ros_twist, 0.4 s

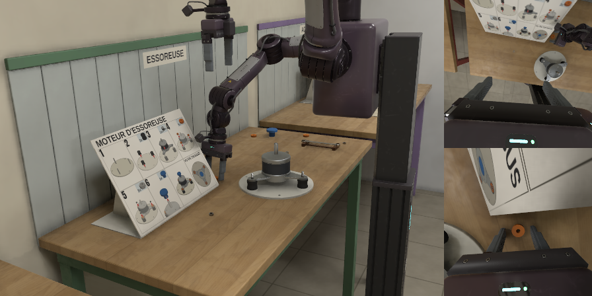R 493 62 15, 4 15 -99, 97 -25 0, 52. L 343 296 452, 0 0 -100, 0 -100 0, 110. Base. Camera -227 1443 619, 42 -85 -31, -90 -44 -3

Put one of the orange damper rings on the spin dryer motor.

right_twist: {linear: {x: 0.000, y: -0.002, z: 0.000}, angular: {x: 0.00, y: 0.00, z: -0.02}}
right_gripper: {position: 0.022}
left_twist: {linear: {x: 0.000, y: 0.000, z: 0.000}, angular: {x: 0.00, y: 0.00, z: 0.00}}
left_gripper: {position: 0.110}
cmd_vel: {linear: {x: 0.000, y: 0.000}, angular: {z: 0.000}}
